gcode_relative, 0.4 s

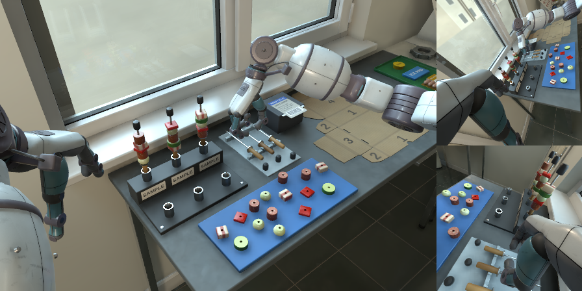R 764 -211 877, -21 -12 -97, 30 94 -18, 12, tips 24 36 134, 26 81 135, 8 54 93. L 694 384 1116, 0 0 -100, -54 84 0, 119, tips 22 14 152, 30 -130 154, 6 -130 154. Base. Camera 207 548 1576, 53 -57 -62, -75 -66 -3

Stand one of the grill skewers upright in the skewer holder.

T1 G91 G1 X14.9 Y24.1 Z-23.3 A0.2 B4.6 C4.8 S11.8
T2 G91 G1 X-0.4 Y0.5 Z0.4
